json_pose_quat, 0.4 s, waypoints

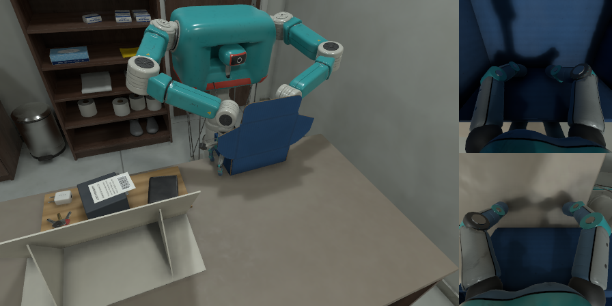R 504 -170 833, 0 4 -100, -72 70 3, 94, tips 0 -55 123, 54 0 123, 0 52 123, -54 0 123. L 488 57 847, 0 1 -100, -70 -71 -1, 18, tips 0 27 121, 25 0 123, 0 -4 127, -5 0 127. Base. Camera 1186 -490 1531, -68 33 -65, 39 92 6
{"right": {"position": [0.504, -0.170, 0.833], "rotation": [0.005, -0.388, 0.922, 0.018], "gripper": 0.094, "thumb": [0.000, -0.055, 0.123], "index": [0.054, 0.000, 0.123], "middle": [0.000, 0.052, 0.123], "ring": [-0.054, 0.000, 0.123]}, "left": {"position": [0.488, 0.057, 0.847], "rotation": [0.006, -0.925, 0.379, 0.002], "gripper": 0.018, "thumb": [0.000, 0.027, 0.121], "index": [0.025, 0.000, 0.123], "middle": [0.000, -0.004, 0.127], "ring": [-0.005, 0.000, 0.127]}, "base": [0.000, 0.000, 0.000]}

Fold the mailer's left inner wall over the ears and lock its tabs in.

{"right": {"position": [0.502, -0.172, 0.818], "rotation": [0.000, -0.386, 0.922, 0.002], "gripper": 0.095, "index": [0.055, 0.000, 0.123], "middle": [0.000, 0.053, 0.125], "ring": [-0.051, 0.000, 0.124]}, "left": {"position": [0.491, 0.061, 0.852], "rotation": [0.000, -0.925, 0.380, -0.001], "gripper": 0.000, "thumb": [0.000, 0.010, 0.113], "index": [0.002, 0.000, 0.108], "middle": [0.000, 0.043, 0.084], "ring": [0.043, 0.000, 0.084]}}
